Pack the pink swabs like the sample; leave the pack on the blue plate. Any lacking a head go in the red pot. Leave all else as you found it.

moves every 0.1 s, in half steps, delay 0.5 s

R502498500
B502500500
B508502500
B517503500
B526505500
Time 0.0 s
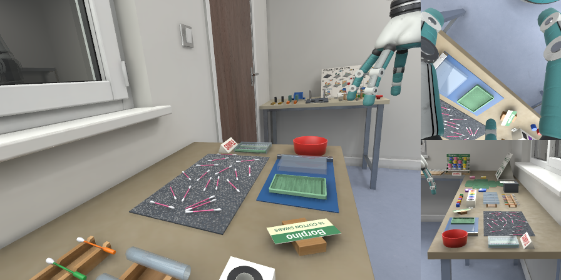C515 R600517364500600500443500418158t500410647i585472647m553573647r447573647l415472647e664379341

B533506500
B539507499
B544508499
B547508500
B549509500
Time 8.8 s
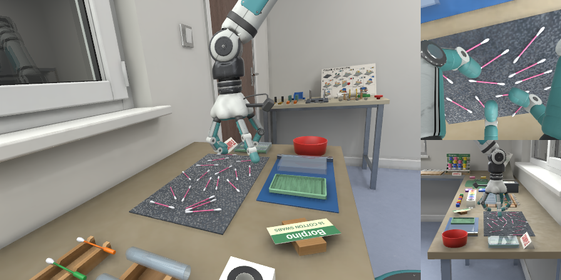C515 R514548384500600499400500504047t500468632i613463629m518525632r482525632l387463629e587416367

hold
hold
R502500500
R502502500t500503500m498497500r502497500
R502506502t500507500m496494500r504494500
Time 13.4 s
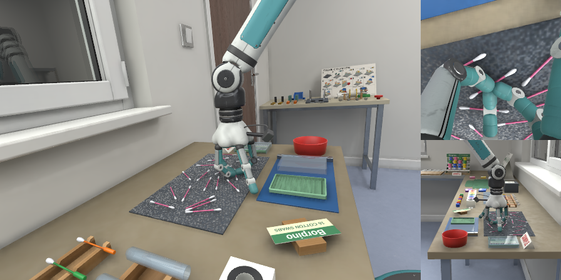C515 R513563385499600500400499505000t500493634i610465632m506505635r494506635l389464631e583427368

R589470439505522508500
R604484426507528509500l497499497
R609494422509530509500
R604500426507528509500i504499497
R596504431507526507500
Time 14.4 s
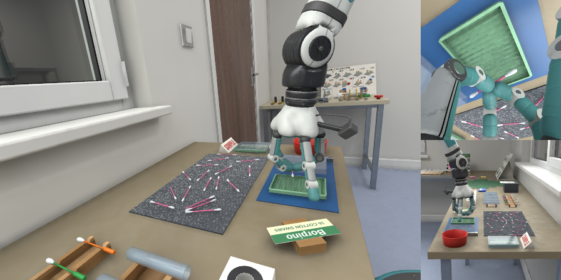C515 R549554360491599512408487536000t500493633i608465634m507506633r494506634l393465635e608406352

hold
hold
hold
hold
R500500500
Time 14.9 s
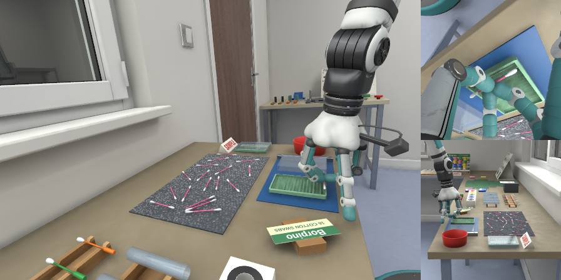C515 R557557354490598515411484543000t500493633i609464632m507506633r494506634l393465635e610405349

hold
hold
hold
R502506504500502500500
R502514506500504500500
hold
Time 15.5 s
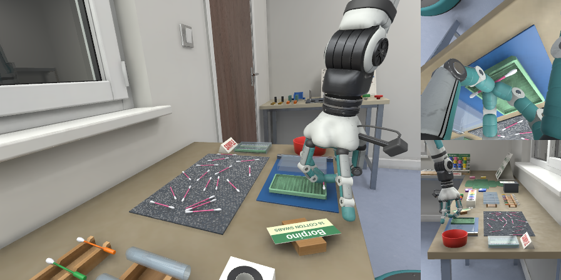C515 R556558354490598515411484543000t500493633i609464632m507506633r494506634l393465635e609405349

R502502502
hold
hold
Ri501500499m498499499r502499499l497499497
Rt500501500m499500500r501500500l499500499
Rt500499500i501500500m500501500r500501500l499500500
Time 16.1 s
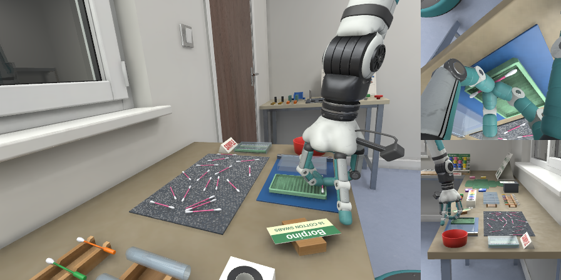C515 R556560355490598515412484544000t500493633i609464632m507506633r494506634l393465635e607406349

hold
Rt500497499m501501499r499501499l497499498
Rt500495500i503499498m502504499r498504499l496498496
Rt500493500i503499497m502505499r498505499l495498496
Rt500495500l496499496
Ri501500499m500503500l496499497
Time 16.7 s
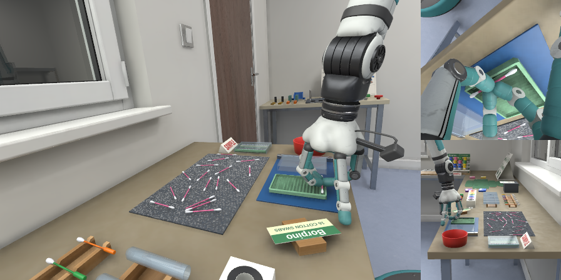C515 R556560355490598515412484544002t500493633i609465633m507507634r493507634l394466635e607406349

Rr500501500l496499496
Ri502499498
R502494500i504499496
R502490500
R502484502
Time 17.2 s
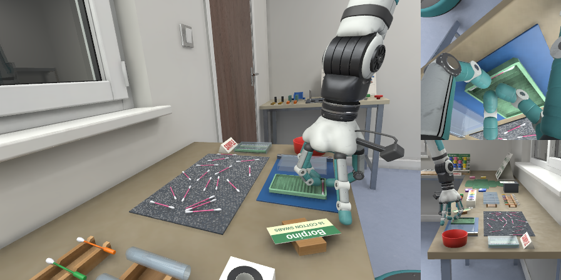C515 R556560355490598515412484544013t500486633i609465633m509511633r491512633l391465633e607406349

R500480502i502499498
R489484507498500500500
R473490516
R447492530496502498500i504499496
R424494542494502496500
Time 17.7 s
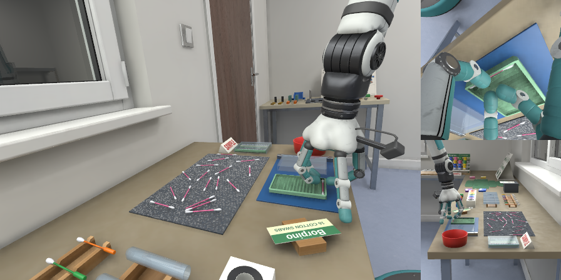C515 R556558355490598515412484544013t500486633i610465632m508512633r491512633l388463629e609405349

R403494554494500496500
R389496561494500496500
R383498563492500495500
R382498565492500497500
R382500565492500497500
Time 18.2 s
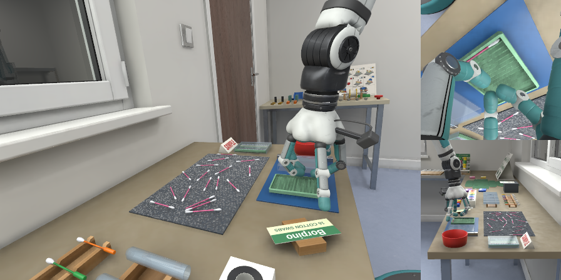C515 R545555361492599512412488545013t500486633i610465632m508512633r491512633l388463629e605407353

R387504563492500495500
R397508556494502498500
R414512547496502500500
R441518531496500500500
R466522519
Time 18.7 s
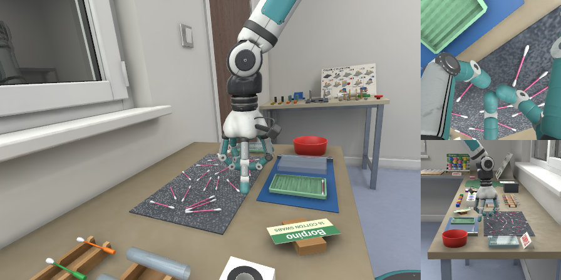C515 R513555377497600504411496546013t500486633i610465632m508512633r491512633l388463629e587421363

R485514509
hold
R502498500
hold
R502500500
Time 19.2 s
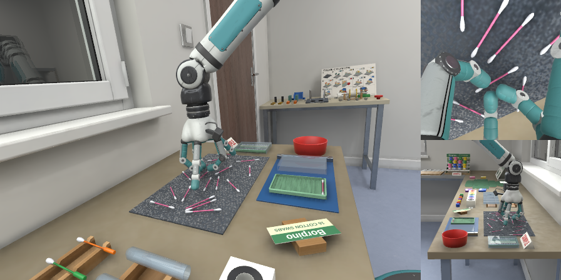C515 R492560388501600499412501547013t500486633i610465632m508512633r491512633l388463629e574439370

R502508498
R502514498
R502510498
R502502500
hold
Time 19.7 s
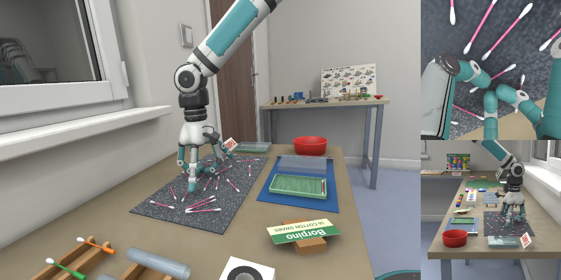C515 R491561389500600500412500547013t500486633i610465632m508512633r491512633l388463629e573440370

hold
Rt500503500i503499497m498497500r502497500
Rt500505500m497496500r503496500
hold
Rt500505500m497496500r503496500
Rt500505500m497496500r504496500
Rt500505500m496495501r504496501
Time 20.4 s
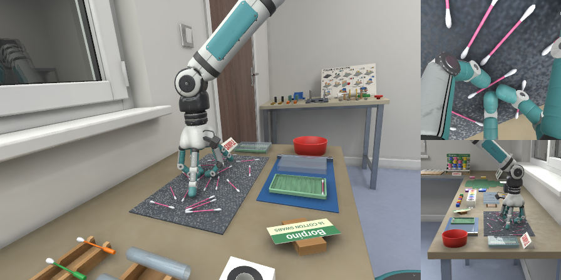C515 R491563388500600500411500547013t500486632i610465632m508512633r491512633l388463629e572441370

R502496500t500501500m497498500r503498500
R504490500t500500499i502499498m498500498r502500498l501500501
R510480497l502501502
R519466489502498502500t500503499i501499499m497498498r503499498
R540462479504498502500l502501502
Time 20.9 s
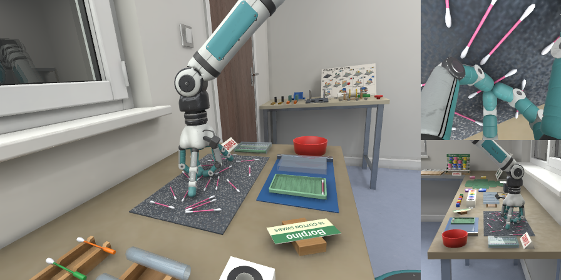C515 R491563388500600500412500547001t500493633i610465632m506507634r493506634l388463629e573441370

R567468467504500502500
R590478455506500504500m497498498
R607486444508498505500t500502498
R615490439508498505500
R619496437508498505500
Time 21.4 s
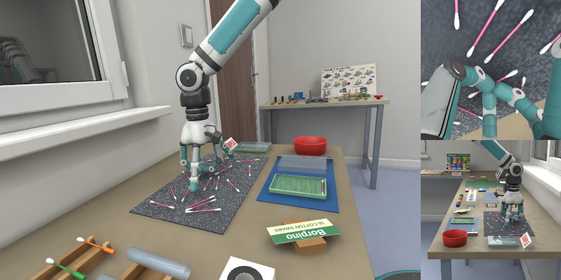C515 R494558387499600501411499546000t500493633i610464632m506506634r493506634l389464631e577434368

R619500439508498503500
R619502439508498503500
R611506443506500504500
R598508450504500504500
R575512462504500502500
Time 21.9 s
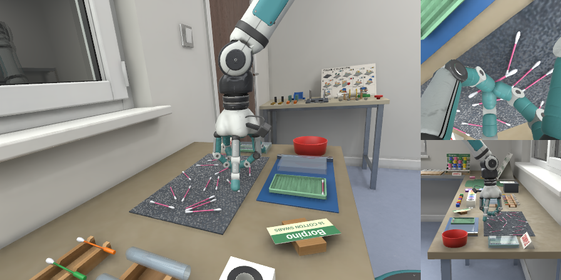C515 R521554373494600507411492545000t500494634i611464631m506506635r493506634l390465632e595414359

R550516476
R527514488
R510506497500500500500
hold
hold
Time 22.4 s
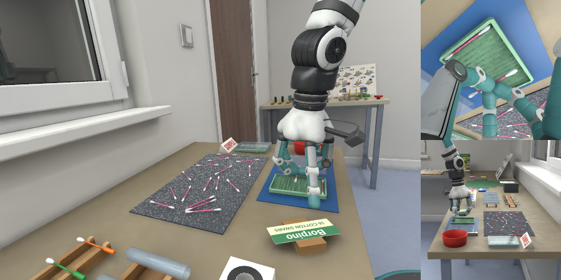C515 R550555358490598514411485543000t500494634i611464631m506506635r493506634l390465632e608406351

R502504502500498498500
R502510502
hold
hold
R502498500
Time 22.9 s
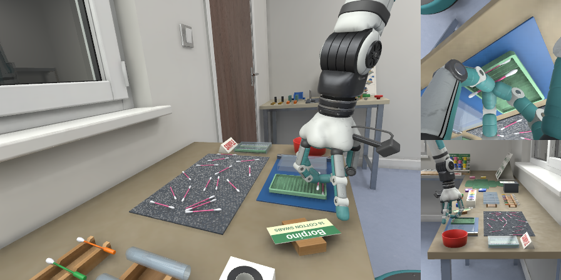C515 R555558355489598515411484543000t500494634i611464631m506506635r493506634l390465632e608406350

hold
Rm498499498
Rt500500499m499500499r501500499
Rt500499500m500501500r500501500
Rr499501500
Rt500497500m501502500r499502500l499500499
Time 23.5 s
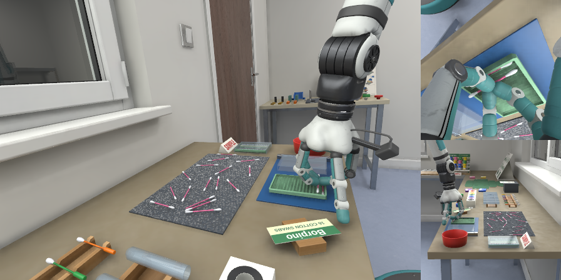C515 R555559355490598515411485542000t500494634i611464631m506506635r493506634l390465632e607407350

Rt500495500i501500499m501504499r499504499l498499498
Rt500493499m502505498r498505498
Ri502500498r499504499l498499498
Rm501502499
Ri503499497r500501500
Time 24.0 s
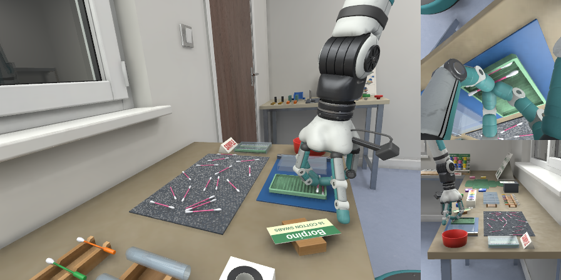C515 R555559355490598515411485542003t500492633i611464631m507507635r492507634l390465632e607407350

hold
R502494500i504499496
R500490504i503499497
R491484513498498500500
R478478528496496498500
R454480550494494496500
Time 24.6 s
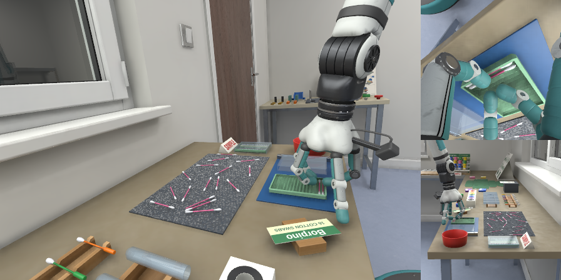C515 R555559355490598515411485542013t500485633i610464631m509512633r491512633l388464629e607407350

R434486571493492493500
R425494582491490491500
R423498584489490493500
R423506582491490493500
R430512577493490493500
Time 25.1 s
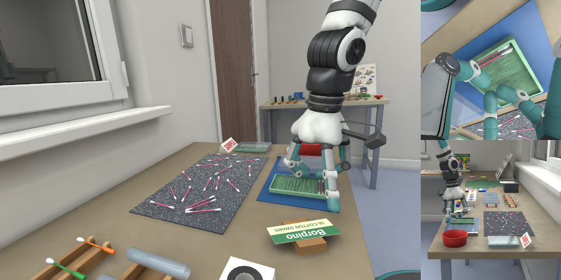C515 R549555362491599512409487540013t500485633i611464631m509512633r491512633l388463629e607406353

R449524558494494496500
R469530536496496498500
R487520515
hold
hold
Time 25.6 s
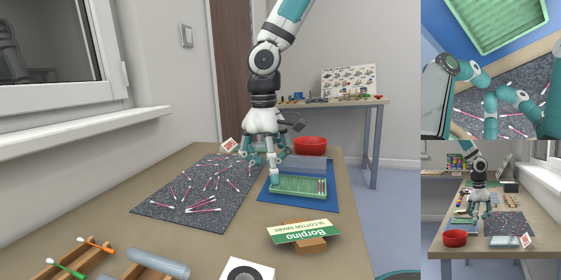C515 R528556383499600501405498532013t500485633i611464631m509512633r491512633l388463629e593416366

hold
hold
hold
R502508500
R502516500
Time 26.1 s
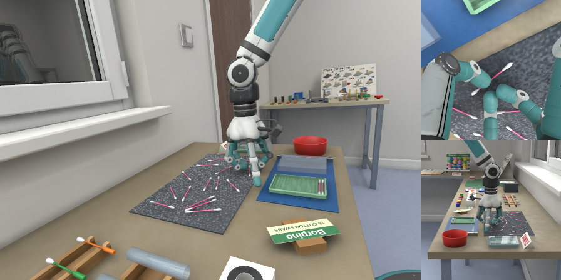C515 R523561388500600500405500530013t500485633i611464631m509512633r491512633l388463629e588421370

R502512500
R502502500502500500500
hold
hold
Rt500502500i502499498m499499500r501499500
Rt500505500m497496500r503496500
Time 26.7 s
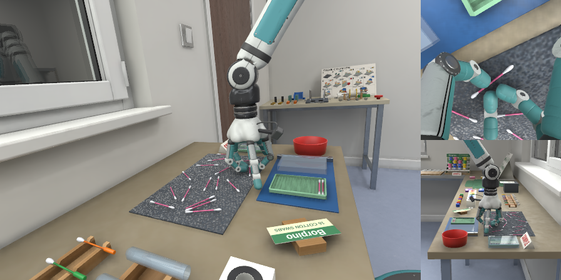C515 R523563388500600500405500530013t500485633i611464631m509512633r491512633l388463629e587423370

hold
Rt500505500m497496500r503496500
Rt500505500m497496500r504496500
Rt500505500m496496500r504496500
Rt500504500m495495501r505495501
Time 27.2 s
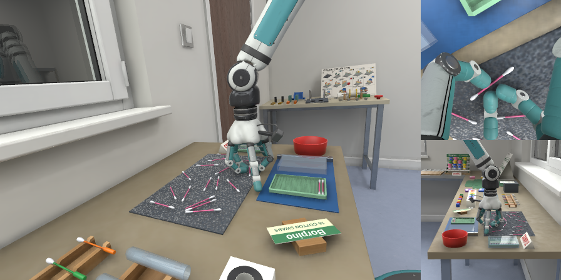C515 R523563388500600501405500530010t500487633i612464630m508511633r492511633l388463629e587423370

R504494500t500500499i499500500m498500498r502500498l501500501
R506486498i499500501
R513468489500502502500l502501502
R526454474502504504500t500503499m497498498r504498498l502501502
R546460452506506504500i501500499
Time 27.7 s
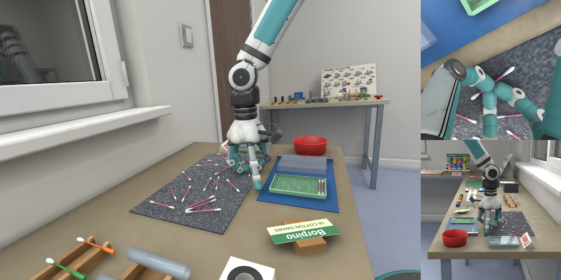C515 R523563388500600501405500530001t500493634i613463630m506506635r494506635l388463629e587423370

R564476431507508507500
R575488420509510509500l501500501
R579494418509512509500i499500501
R577502420509512507500
R570508425507510507500
